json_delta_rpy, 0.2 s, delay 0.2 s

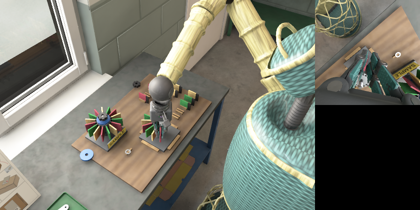R 461 105 150, -1 1 -100, 82 57 0, 11. Camera 59 681 1046, 40 -56 -73, -81 -59 0

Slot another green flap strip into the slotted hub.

{"arm": {"position": {"x": 13.8, "y": -46.1, "z": 1.1}, "rotation": {"roll": -0.6, "pitch": -0.1, "yaw": -21.0}, "grip": 0.13}}
